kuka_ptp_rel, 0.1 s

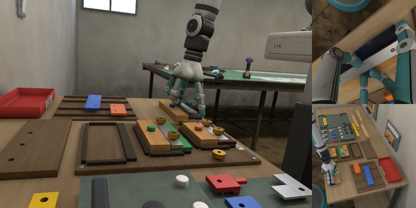R joints 29 32 135 36 7 -66, 399 -170 21, 14 0 -99, 99 2 14, 23, tips 0 -20 133, 96 -31 142, 11 15 133, -11 15 133, -102 -33 138. Torso joints 782. Base. Camera 672 543 195, -24 -94 -23, -97 23 8

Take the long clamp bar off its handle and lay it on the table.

PTP_REL {A1 -0.10, A2 -0.23, A3 -0.38, A4 -5.51, A5 1.05, A6 5.60}
GRIP(8.7)
SET_index({index_x -1.3, index_y 1.0, index_z 0.7})
